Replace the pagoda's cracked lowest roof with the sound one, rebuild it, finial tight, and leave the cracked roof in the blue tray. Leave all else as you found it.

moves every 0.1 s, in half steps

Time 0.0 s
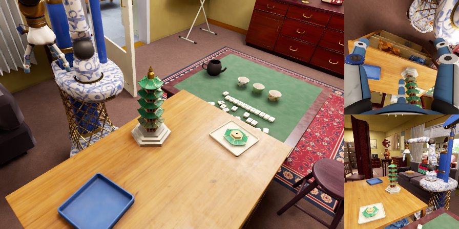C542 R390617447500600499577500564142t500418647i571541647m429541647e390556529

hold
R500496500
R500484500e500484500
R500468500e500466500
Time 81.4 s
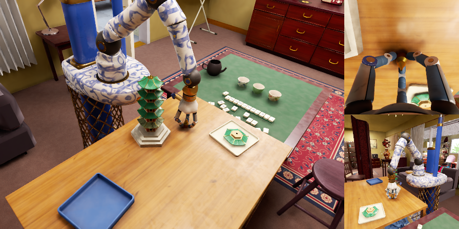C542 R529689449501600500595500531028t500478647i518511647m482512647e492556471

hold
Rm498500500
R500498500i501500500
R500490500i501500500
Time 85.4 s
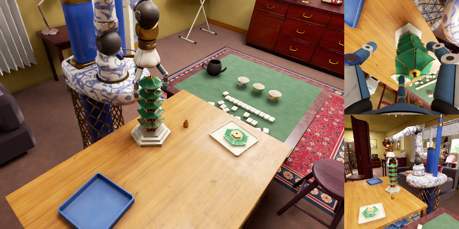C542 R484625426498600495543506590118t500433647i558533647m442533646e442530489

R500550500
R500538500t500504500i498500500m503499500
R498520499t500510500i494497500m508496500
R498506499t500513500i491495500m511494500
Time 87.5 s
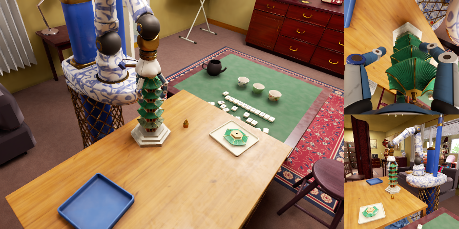C542 R485633428498600495543505590088t500454646i549521646m448524646e444530487

R499466497510500495500
R501456498505500497500
R500448500
R498444499
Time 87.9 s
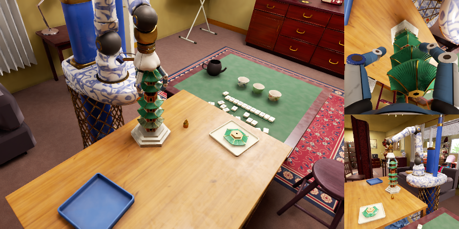C542 R485624428501600501543499590088t500454646i549521646m448523646e442530489

R500444500
R500444500
R500446500
R501444498
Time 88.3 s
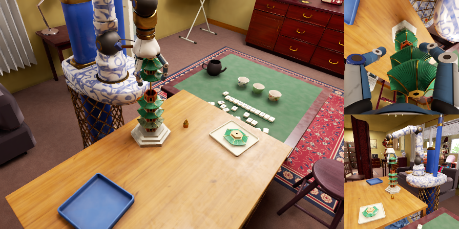C542 R485612428501600501543499590088t500454646i549521646m448523646e439529492

R505446497
R514450496
R538464485
R567480474
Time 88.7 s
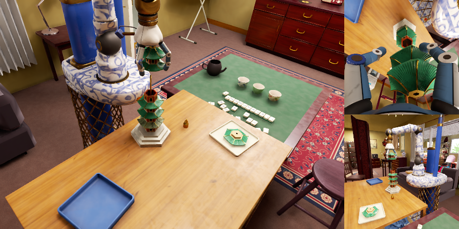C542 R487603427501600501543499590088t500454646i549521646m448523646e440529491

R591492464497500501500
R603498462
R603502462496502501500
R603510462e581530451
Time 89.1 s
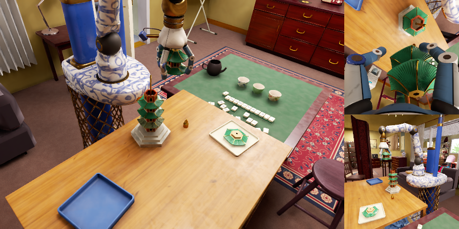C542 R508601419500600500543500590088t500454646i549521646m448523646e454533480

R596532464
R586556469496502499500
R561582475
R538598485
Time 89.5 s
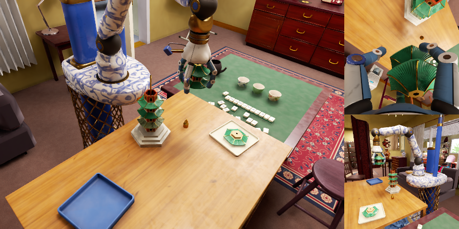C542 R526612413499600498544502590088t500454646i549521646m448523646e469540471

R524608491498500499500
R519610494496502501500
R519610494
R518610495
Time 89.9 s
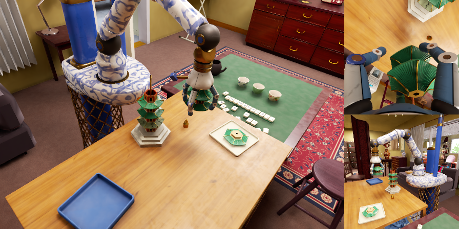C542 R531635411498600497545504589088t500454646i549521646m448523646e476546467

R516612495498500499500
R514610494e542540480
R512610495498502499500
R509610497
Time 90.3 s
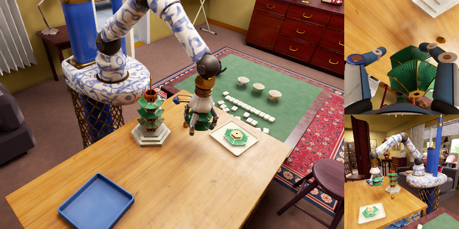C542 R534658410498600496545505589088t500454646i549521646m448523646e485555462

R505610497
R500606500
R499588502
R498568499
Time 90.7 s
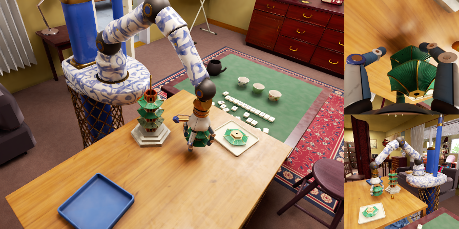C542 R535680410498600496546505589088t500454646i549521646m448523646e492565456

R498552499
R498542499
R499528502
R500516500
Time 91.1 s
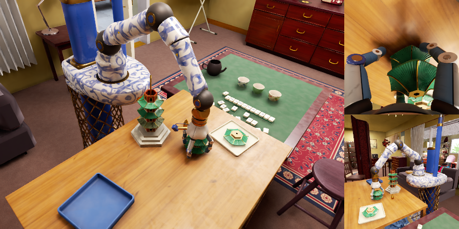C542 R535689410498600496546505589088t500454646i549521646m448523646e495570454

hold
R500500500
hold
hold
R499500497t500498500i487496499m514496500
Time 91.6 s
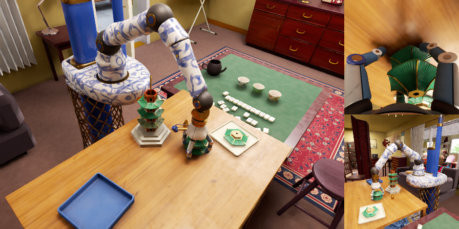C542 R535690410498600496546505589088t500454646i549521646m448523646e495571454

R497500497t500490501i496502501m505501501
R496498494t500482501i506508501m496506501
R496498492t500482500i510510500m493508500
R496500492i510510499m493508499
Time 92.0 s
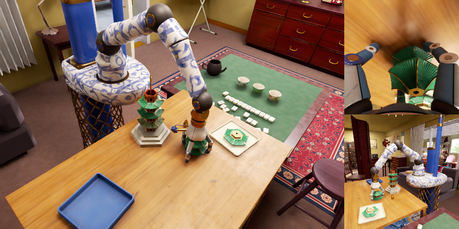C542 R534690408498600496546505589111t500436647i555528647m444529647e494571453

R497498495i505508499m497506499
R499490497498500499500i501504500m499503500
R500480500t500501500i498501500m502500500
R500466500t500497500i501501500m498501500
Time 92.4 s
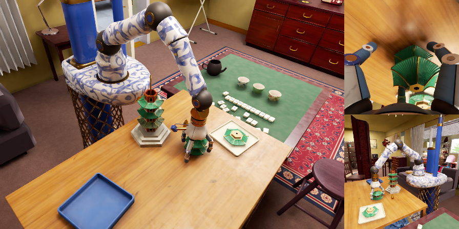C542 R534687408499600495546505589117t500434647i558534647m442533647e494569453

R500452500t500497500e493474517
R498426499m498501500
R498404499
R491390495
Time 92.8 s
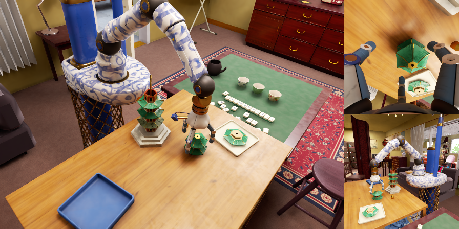C542 R534671408499600495546505589121t500431647i559534647m440534647e490561457

R482394486502500501500
R457408469504500499500
R435426454507498498500
R421438445509498497500
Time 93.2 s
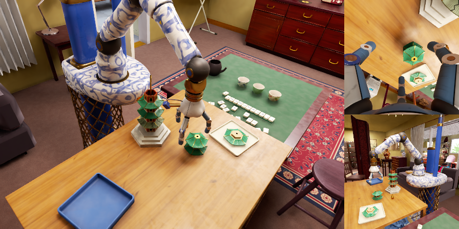C542 R524652401500600498545502589122t500431647i559534647m440534647e479552458

R416442441509500497500
R416444441507500498500
R415444443507500498500e459490483
R412448453508500496500e460490487
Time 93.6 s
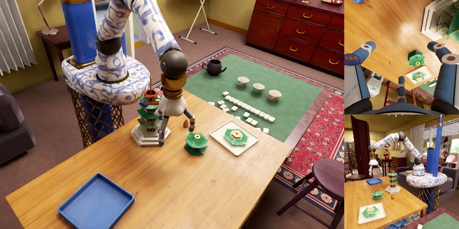C542 R506641389502600503545496589122t500431647i559534647m440534647e469549454

R407454468508498496500
R403470506508498496500
R404488543507500498500
R406498562507500498500
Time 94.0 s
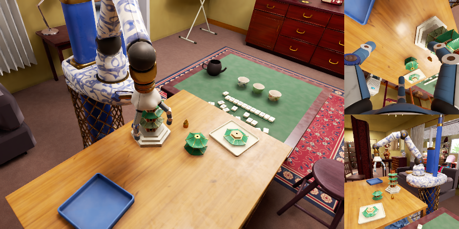C542 R486636392505600508544490589122t500431647i559534647m440534647e458543456

R412502570509498497500
R442504582517498493500
R477506591522500490500
R504508579521500492500
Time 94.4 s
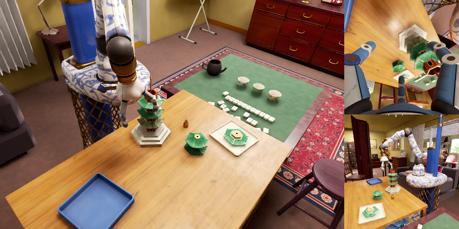C542 R476637409511598519543478588122t500431647i559535647m440534647e450537465

R516506556519500494500
R514504528
hold
hold
hold
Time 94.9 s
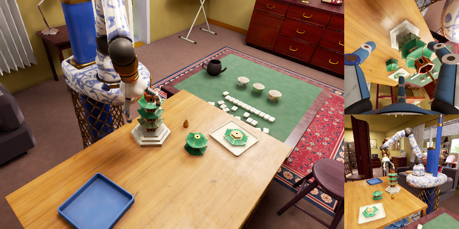C542 R478637414513596525542472586122t500431647i559534647m440534647e449536466

R506508513503500499500
R514514530505500497500
R521518540505500497500
R524520543505500497500
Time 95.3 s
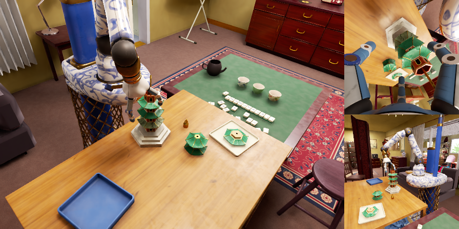C542 R481640419514595528542469585122t500431647i559534647m440534647e450536467

R519526538505500497500
R514530528504500499500
R508532515
R503528505t500504500i498498500m503499500
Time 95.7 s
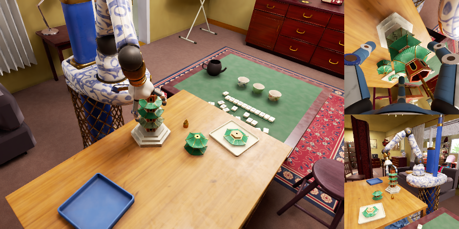C542 R484646426515594531541466584122t500431647i559534647m440534647e451536466

R500518500t500510500i493496500m508496500
Rt500513500i490494500m511494500
Ri489494500m511494500
Ri501500500m500500501
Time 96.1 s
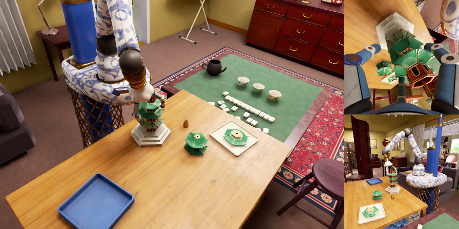C542 R484648426515594531542466584104t500443647i554530646m447530646e452537465

Rt500503500i501501500m499501500
Rt500504500
Rt500495500i497499500m502499500
R501498503t500497500i491496501m508496501
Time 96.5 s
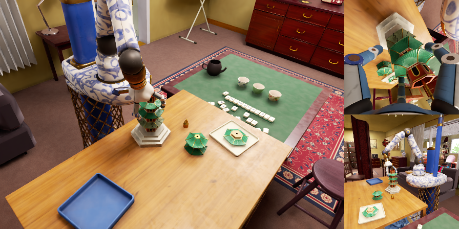C542 R484648426515594530542466584103t500446647i555531646m446531646e452537465

R501498504t500502500i486493501m513493501
R503498505t500509500i483491500m517491500
R503498505m516493500
R503498505t500504500
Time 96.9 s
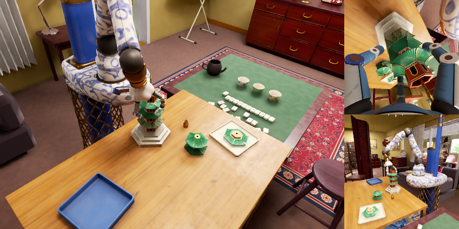C542 R484648426515594530541466584097t500449647i552526647m447526647e452537465

R503498505
hold
R501498503
hold
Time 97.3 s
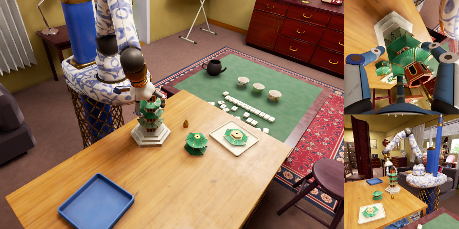C542 R485647427515594530542466584094t500451647i552524647m447525647e451536466

hold
hold
hold
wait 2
R500478500
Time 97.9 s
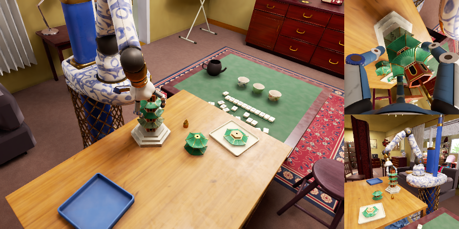C542 R485647427515594531542466584094t500451647i552524647m447524647e451536466

R500454500
R499438502497500501500
R499436502493500502500
R501444503483500507500
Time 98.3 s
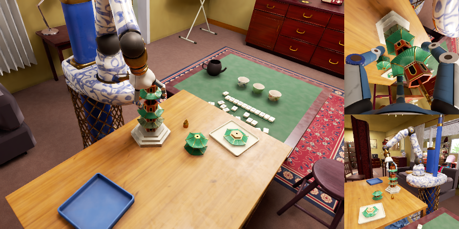C542 R485635427514595527542470586094t500451647i552524647m447524647e448533473

R503454503472500514500
R503456505467500517500
R502456507467500519500
R503458505467500519500
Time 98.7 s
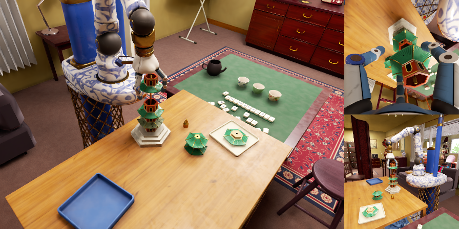C542 R485626428502600504544496590094t500451647i552523647m447524647e443530486

R503458505467500517500
R503454503475500511500
R501450503485500508500
R502446501492500504500
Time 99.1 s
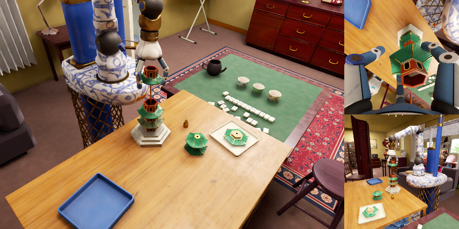C542 R485616428495599488544513589094t500451647i552523647m447524647e439529494

R500444500
R500444500
R499446496
R504452480503502499500
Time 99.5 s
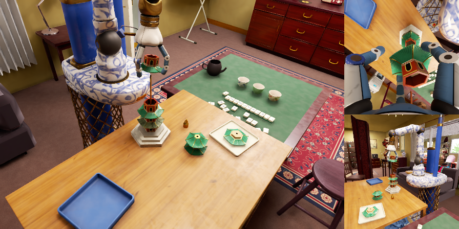C542 R485605427495599487544514589094t500451647i552524647m447524647e436529497

R511462459504502499500
R522480427507504498500
R528496402508506496500
R530502388508508496500
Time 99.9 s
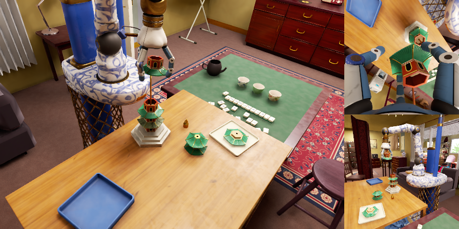C542 R490601412496600493547508588094t500451647i552524647m447524647e444530486

R530506388508508496500
R528522394506510496500
R526542401504510495500
R519570428501510496500
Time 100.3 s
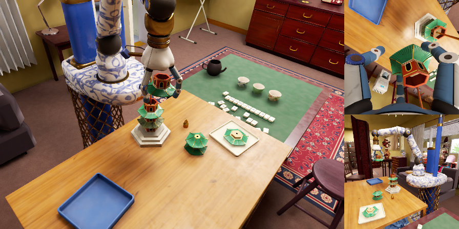C542 R495605393498600497553503585094t500451647i552523647m447524647e456538465

R512596456499512497500
R507610479498512499500
R501614490498510499500
R499616496498510499500
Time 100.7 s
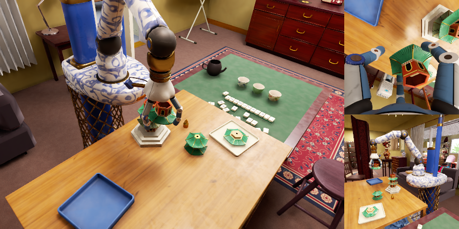C542 R497630386498600498560503580094t500451647i552523647m447524647e461543457

R501614498496510499500
R501614498496510501500e529526476
R501614498497510501500e532532473
R501614498497508501500
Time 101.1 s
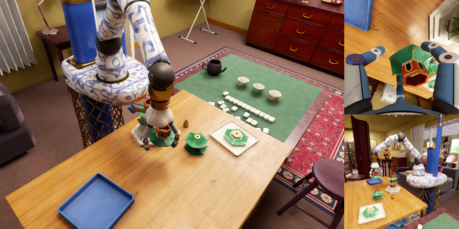C542 R497654385497600496566505575094t500451647i552523647m447524647e466549451

R499612497498506499500
R500612500498504499500
R500608500
R500594500
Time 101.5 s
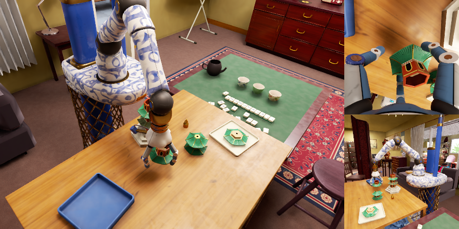C542 R497675385497600496567505574094t500451647i552523647m447524647e472559443

R500572500
R500556500
R500544500
R500528500
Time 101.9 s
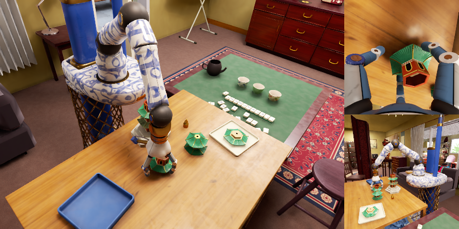C542 R497689385497600496567505574094t500451647i552523647m447524647e474566438

R499516502
R500506500
hold
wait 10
Ri485495500m515495500
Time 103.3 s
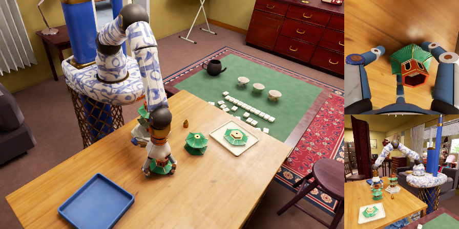C542 R497690385497600496567505574094t500451647i552524647m447524647e474568437

R497500497t500497500i489497500m511497500
R494500494t500489501i498503501m502503501
R492500493t500482500i505510500m494507500
R496500494t500484500i509509500m492509500
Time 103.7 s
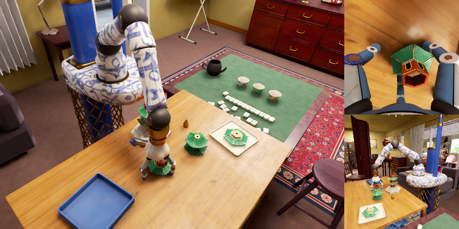C542 R496690383497600496567505574108t500437648i554528647m444528647e474568437

R497500497t500490499i508510499m493509499
R499492497i506507499m496506499
R498480499t500500499i500503499m501502499
R500466500t500497500i501501500m499502500
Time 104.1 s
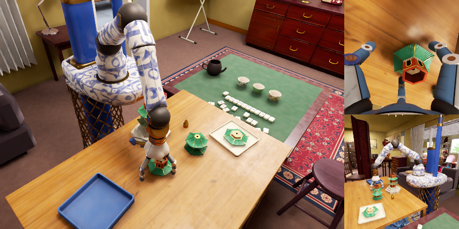C542 R495687383497600495567505574122t500432647i560536646m440534647e473567437

R500452500
R500426500m498501500e493460529
R497402501
R491390508503496499500
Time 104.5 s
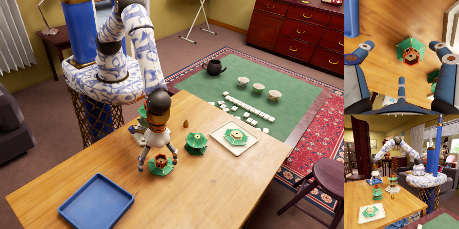C542 R495671383497600495567505574127t500428647i562536647m438536647e471558443

R477396518505492497500
R453416535511484493500
R432440554514476490500
R418454564518472489500
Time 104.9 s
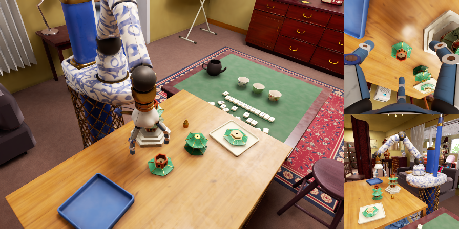C542 R485655392503600502557497582127t500428647i562536647m438535647e459546451

R421460569520472490500
R451472579525478487500
R482486587528484486500
R505498575525492487500
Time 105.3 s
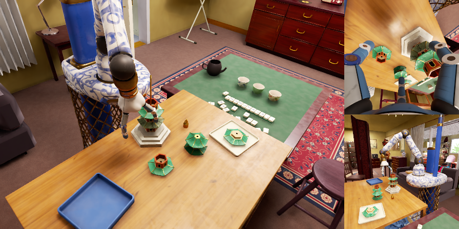C542 R476650406510598517544481588127t500428647i562536647m438535647e448540458

R516504556520496492500
R512504529512498495500
hold
hold
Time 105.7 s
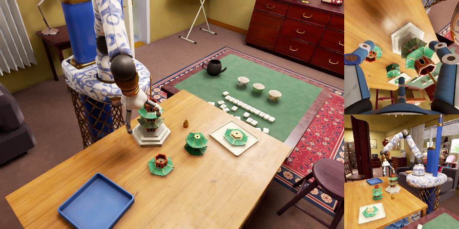C542 R478650414513596525542472586127t500428647i562536647m438535647e447539458

hold
R508508513504500499500
R516514528504498499500
R522518541505496497500
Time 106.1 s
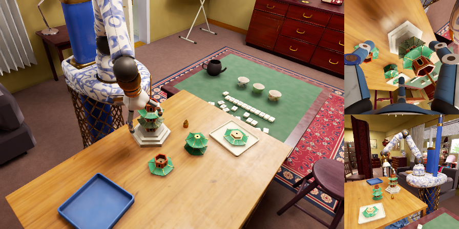C542 R480652418513595528541469586127t500428647i562536647m438535647e448539458

R524520543505496497500
R519526538505498497500
R514530528504498499500
R508530515
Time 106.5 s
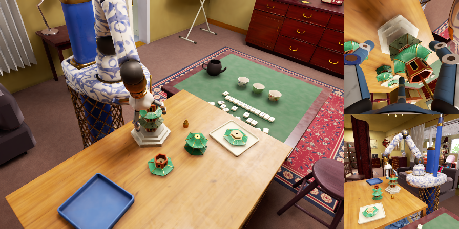C542 R484657425514594531539466586127t500428647i562536647m438535647e449540457

R503528505t500504500i498498500m502499500
R500518500t500510500i493495500m507496500
Rt500513500i490494500m510494500
Ri489494500m510494500
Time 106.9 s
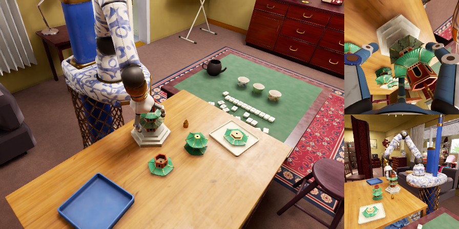C542 R484661425514594531539466586110t500439647i556531646m444531646e450542454

Ri500501500m500501500
Rt500503499i501501500m499502500
R500500500t500504499
Rt500498500i497499500m502499500
R501498503i492496501m508496501
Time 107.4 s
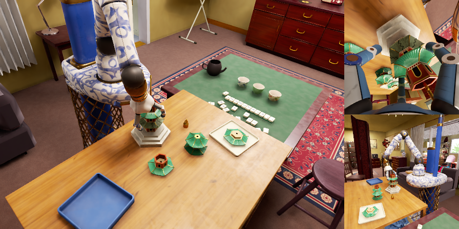C542 R484661425514594531539466586108t500444646i556532646m444532646e450542455

R501498504t500501501i487493501m513493501
R503498505t500507501i483491501m517491501
R503498505
R503498505t500505500
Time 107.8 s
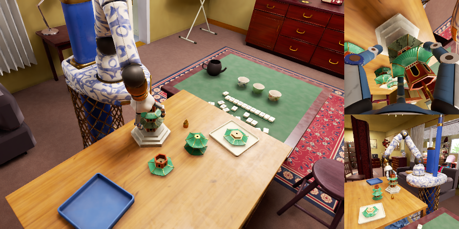C542 R485660426514594531539466586100t500447647i554527647m445527647e450541455

R503498505
R503498505
hold
Ri484497500
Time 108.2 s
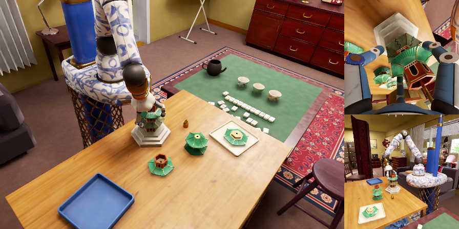C542 R485660427514594531539466586098t500449647i554525647m445525647e450541456

hold
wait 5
R500478500
R500456500
R499438502
